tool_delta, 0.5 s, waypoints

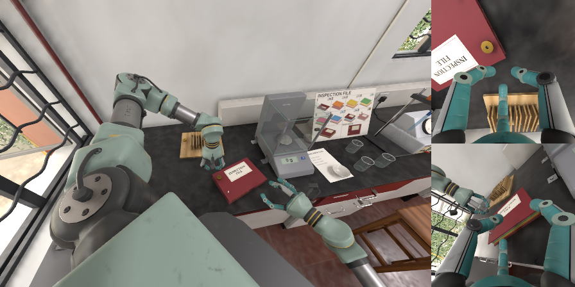R 236 550 300, -57 15 81, 24 97 -1, 69, tips 0 -8 147, 53 28 147, -51 30 147. L -15 579 421, 0 100 0, -84 0 -54, 33, tips 0 25 146, 21 -12 146, -22 -12 146. Base. Head 43 45. Camera 1529, 0 71 70, 100 0 0

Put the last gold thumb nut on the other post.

R500500500t500500500i500500500m500500500 L361501502500500424501t500500500i500500500m500501500 B500500500
